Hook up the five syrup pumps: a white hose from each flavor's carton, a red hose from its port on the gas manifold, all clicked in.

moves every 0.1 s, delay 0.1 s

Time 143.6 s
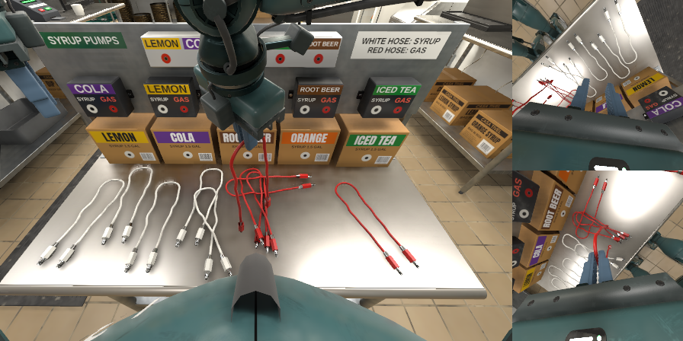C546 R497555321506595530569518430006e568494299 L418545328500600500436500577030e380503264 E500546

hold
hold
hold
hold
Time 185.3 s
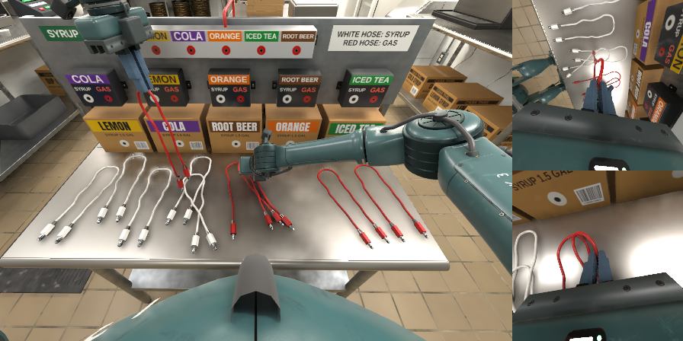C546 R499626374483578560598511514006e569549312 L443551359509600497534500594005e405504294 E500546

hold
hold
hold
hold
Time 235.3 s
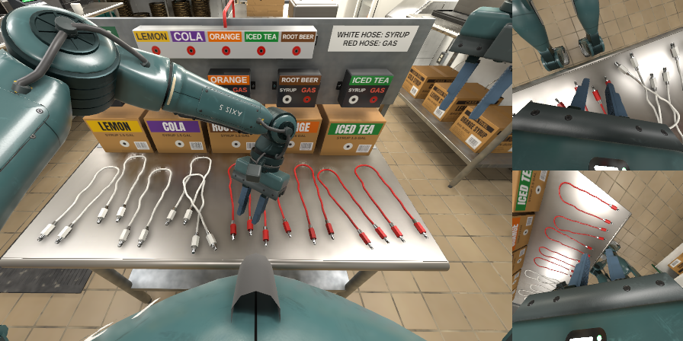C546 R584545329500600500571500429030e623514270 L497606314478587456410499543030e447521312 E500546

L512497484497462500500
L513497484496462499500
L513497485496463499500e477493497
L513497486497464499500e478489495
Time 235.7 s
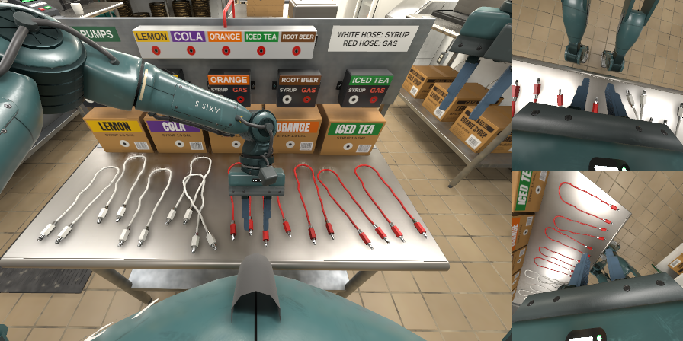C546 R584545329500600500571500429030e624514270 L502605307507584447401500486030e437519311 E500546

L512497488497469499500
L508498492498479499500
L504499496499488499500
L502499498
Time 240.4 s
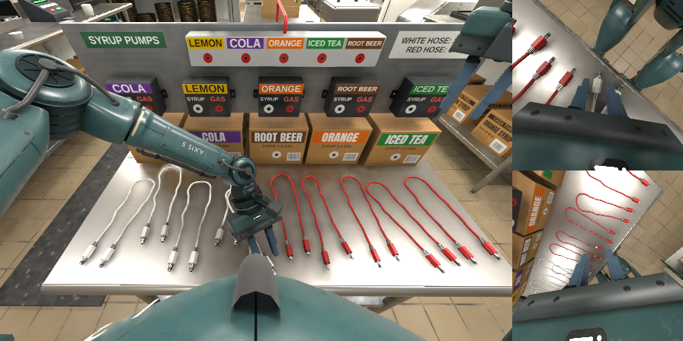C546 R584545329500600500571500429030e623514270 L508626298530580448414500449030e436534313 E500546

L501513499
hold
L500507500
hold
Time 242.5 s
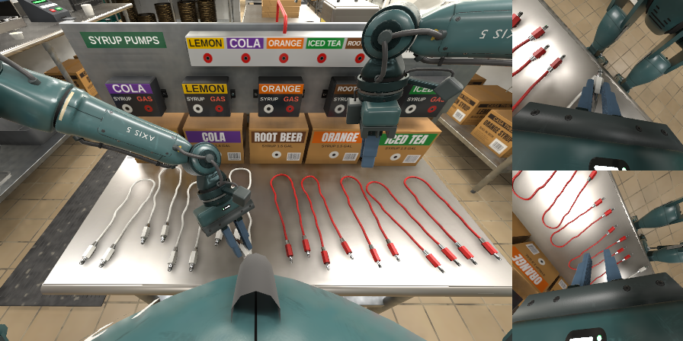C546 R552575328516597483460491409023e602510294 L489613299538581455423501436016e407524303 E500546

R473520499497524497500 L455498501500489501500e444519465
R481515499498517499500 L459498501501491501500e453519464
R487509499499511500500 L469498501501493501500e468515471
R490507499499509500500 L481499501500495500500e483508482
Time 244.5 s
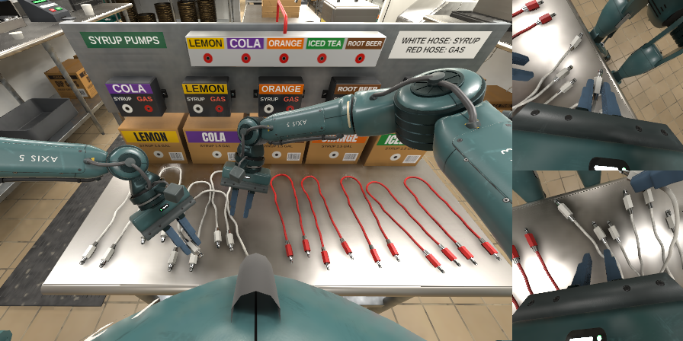C546 R489617325480589459402483510023e560536314 L467612300545582463436501423016e384532286 E500546

R500500500
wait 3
R501499500
hold
R500500500
hold
R498501499500498500494
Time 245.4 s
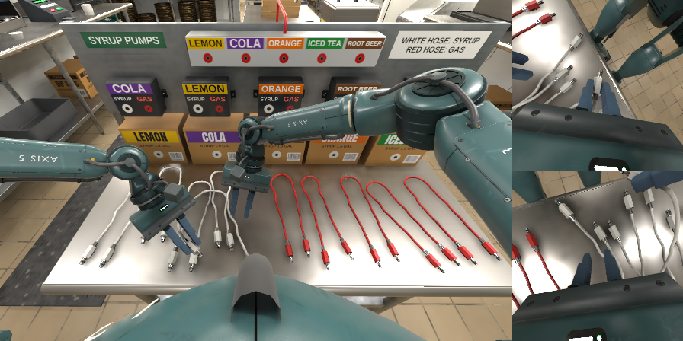C546 R490617325480589459402483510023e560536314 L467612300545582463436501423016e384532286 E500546

R496502498501496500500
R491505497502491499500
R484509495502484498500
R481513494503481498500
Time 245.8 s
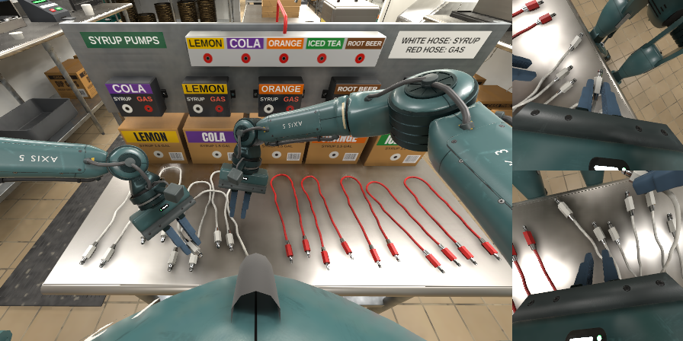C546 R487618324485590459401484499017e552538314 L467612300545582463436501423016e384532286 E500546

R483516495503483499500
R489517496502488499500
R494517498501493499500
R498514500
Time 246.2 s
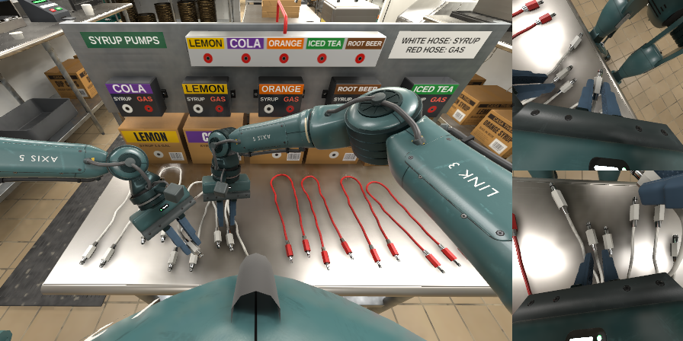C546 R481624322495592460403486478017e543542313 L467612300545582463436501423016e384532286 E500546

R500512500
R500508500
hold
hold
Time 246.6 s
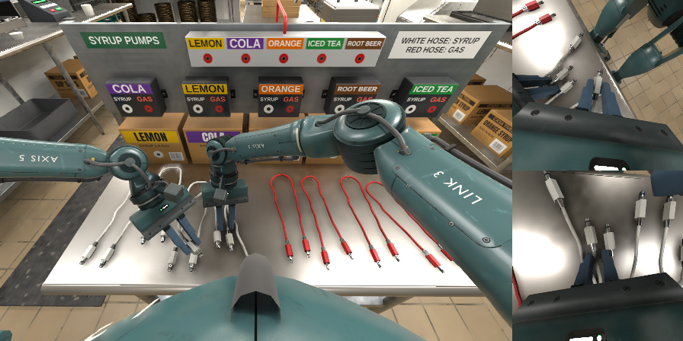C546 R480629323497592460404486476018e541546312 L467612300545582463436501423016e384532286 E500546

R499503499500500501489
R499502499
R497501499500500501500
hold
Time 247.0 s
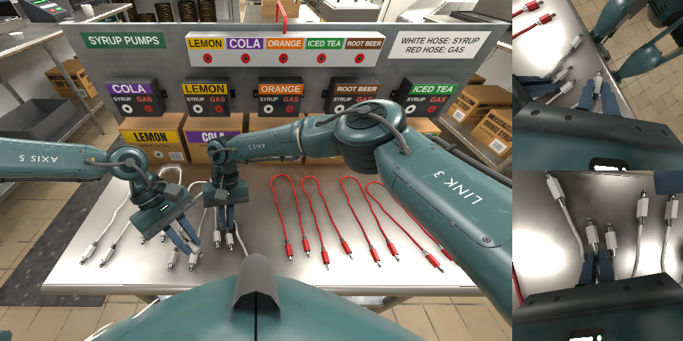C546 R480629323497592461404486476006e541546312 L467612300545582463436501423016e384532286 E500546

hold
hold
hold
hold
R500494499
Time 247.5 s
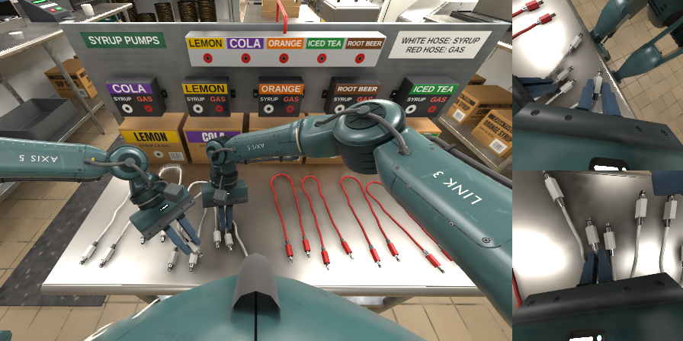C546 R480629322497592461404486476006e541546312 L467612300545582463436501423016e384532286 E500546

R502487499
R510481500500499500500
R519480500500497500500
R531488500500495500500
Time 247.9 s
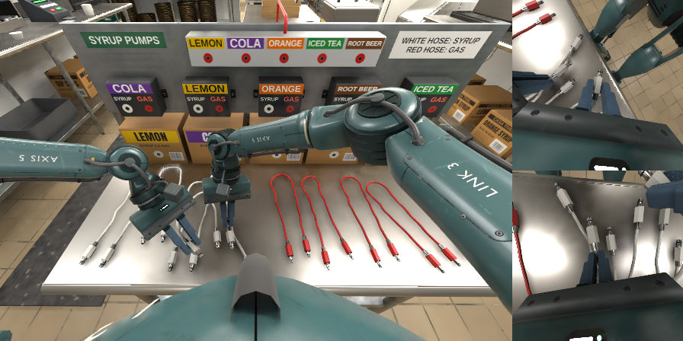C546 R484622322497592461405486474006e547540313 L467612300545582463436501423016e384532286 E500546

R539497499500494500500
R534508499499495500500
R524516500499496500500 L500500500500500501500
R512519500
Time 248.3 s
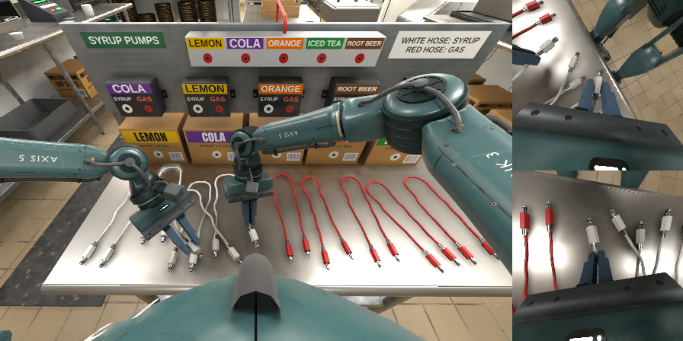C546 R497623322500592460407486467006e556538314 L467612300545582463436501423016e384532286 E500546

R504515500
R500509500
R500503500
hold
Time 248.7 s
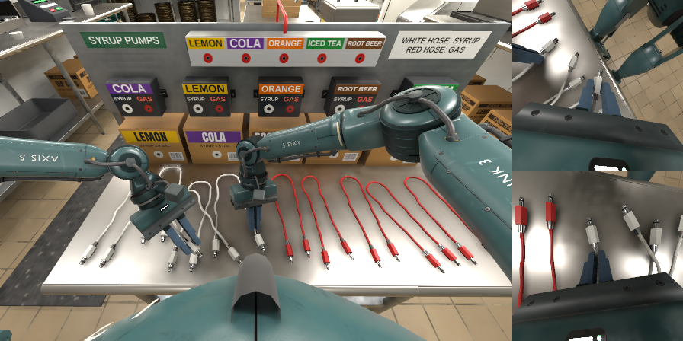C546 R499629322500592460407486466006e557542314 L467612300544582463436500423016e385532286 E500546

hold
hold
R500500500500500500525 L494500499500504500500
L487500498500508500500
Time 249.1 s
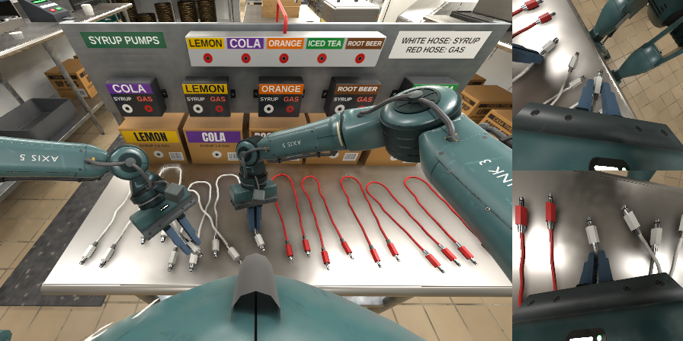C546 R499629322500592460407486466008e557542314 L466612300543582462434500425016e384532286 E500546

L478500497500513500500
R500499500 L470500495500518500500
R501496500 L466500495500521501500
R500490500500500500500e500489501 L466500495500522501500
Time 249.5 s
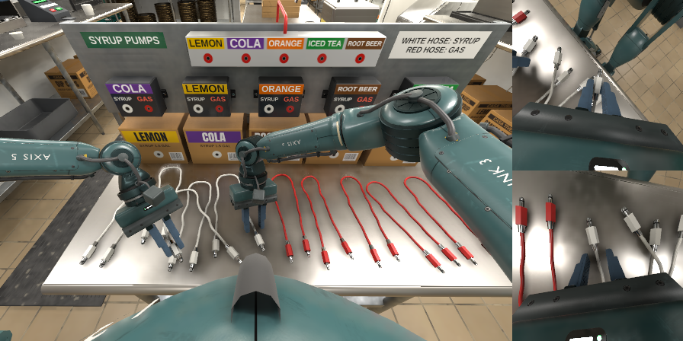C546 R499628322500592460407486466031e557541314 L456612298535582454420501440016e383532284 E500546

R499479499e501482500 L467499495499521501500
R498472497500498499500e501482500 L468500495499520501500e495506494
R494474492499495497500 L475500497500516501500
R488481485497491495500 L483500498500510500500
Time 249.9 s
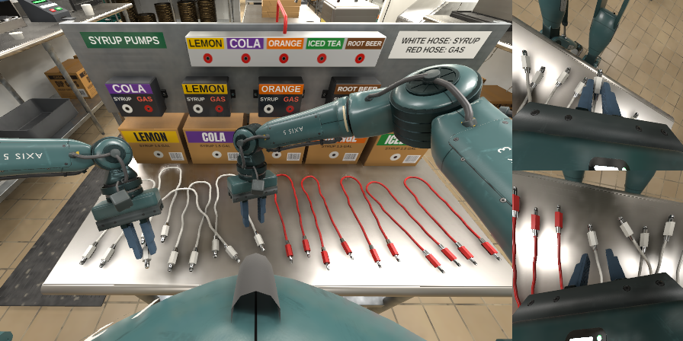C546 R498618320504592460408487463031e557534314 L441612296517582445405500469016e380534281 E500546

R482488479496487493500 L491500499500505500500
R479495474496485491500
R479499474496485490500
R481499477497487491500
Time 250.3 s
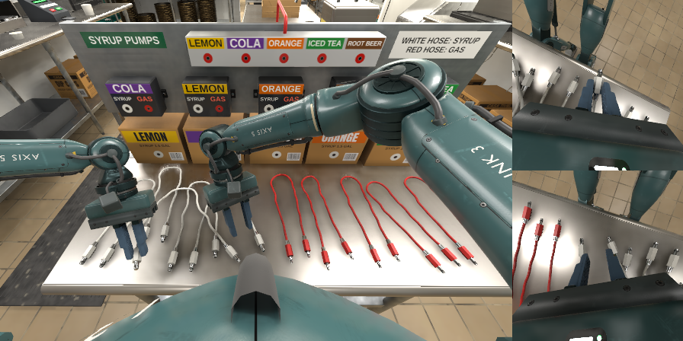C546 R490615310524587458417496445031e541534312 L438612296515582444404500474016e380534281 E500546

R486499483498491494500
R492500490499494497500
R497500495
Re500504501
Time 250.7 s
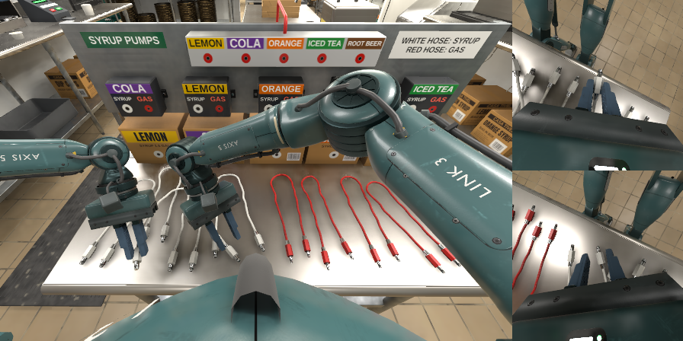C546 R485614305533585459423500437031e533535310 L438612296515582445404500474016e380534281 E500546

R500500500500500500500 Le500499500
hold
hold
hold
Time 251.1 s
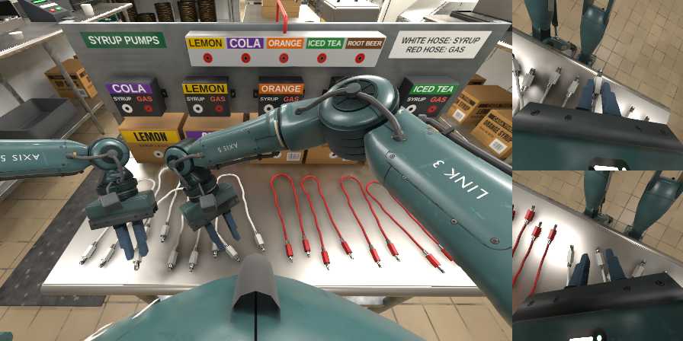C546 R485614304533585459423500437031e533537310 L438612296515582445404500473016e380534281 E500546

hold
hold
R500505501500499499500
R499510502499498499500
R499517502498496498500e492522497
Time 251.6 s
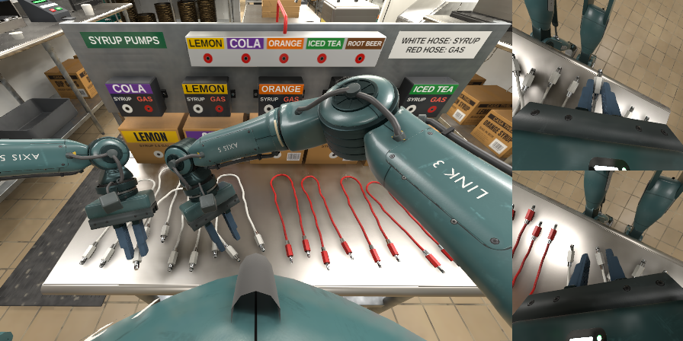C546 R485616305534584459423500436031e532539310 L438612296515582445404500473016e380534281 E500546

R499522502498495498500
R499523502499496499500
R500520501499498499500e493520495
R500516500e498518496
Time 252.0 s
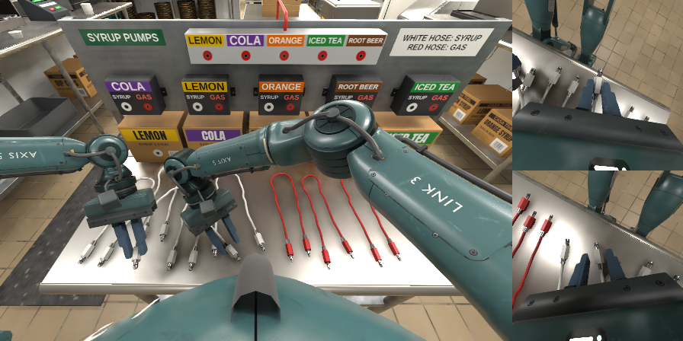C546 R485624306539583459427500432031e528548307 L438610296515582445404500473016e380533280 E500546

R500511500e499513498
R500506500
hold
hold
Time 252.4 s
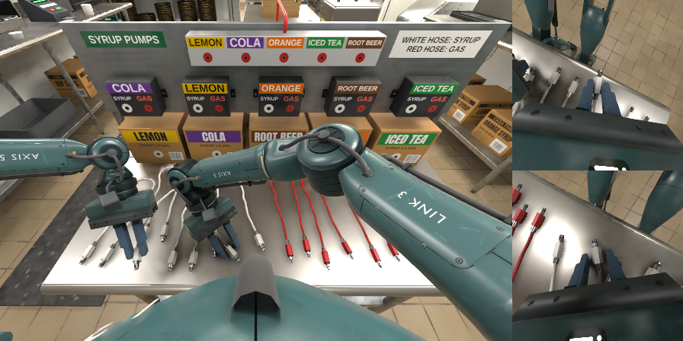C546 R485629306539582458427500432031e528552307 L438611296515582445404500473016e380534281 E500546

hold
R500500500500500500469
hold
hold
hold
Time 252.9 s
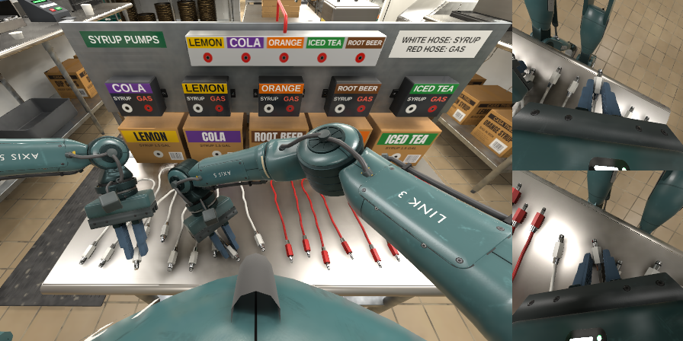C546 R485629306539582458427500432017e528552307 L438611296515582445404500473016e380534281 E500546

hold
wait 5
R502497500 L499497500500501500500
R505490500500499500500 L497494500
R511478500 L493487501500502500500
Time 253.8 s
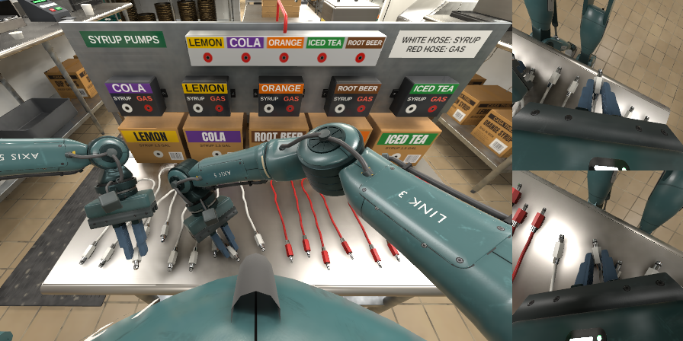C546 R486627305539582459427500431016e530550308 L438610296514582444403500474016e380533280 E500546

R517465500500499500500 L488478501500503500500
R521456501500498500500 L486472501500504500500
R523451501500498499500 L484469501500505500500
R524449500500498499500 L484468501500505501500
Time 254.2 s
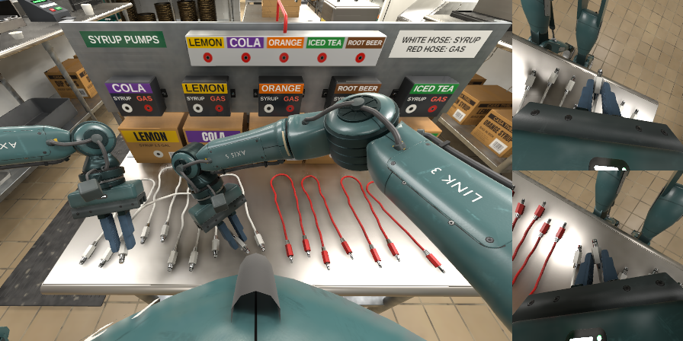C546 R492614306540583460429500430016e538541311 L434602296512582444402500478016e377531276 E500546

R525448500499498500500 L483468501500505501500
R529452501499496500500 L487470502499510500500
R535458502499492499500e528460495 L493474504499518500500
R540469502499488499500e528462493 L502481507500526501500
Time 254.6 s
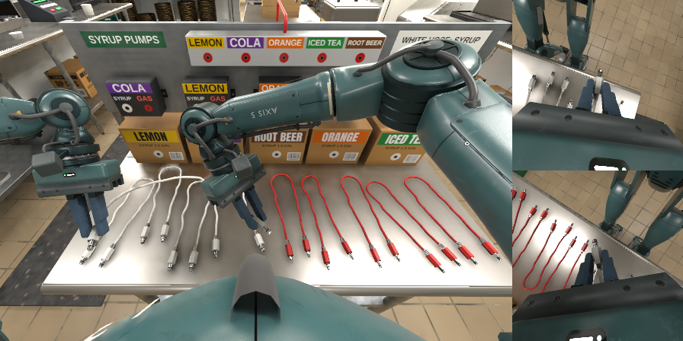C546 R505590306542583462433500426016e555521312 L427587297505582443400500492016e377526274 E500546

R543483502499486499500e526470492 L510490508500533501500
R543494503499484499500e526476491 L516497509499536500500
R541499504500483499500 L519501510500537500500e531488533
R539501503500483499500 L520502510500537500500e534481530
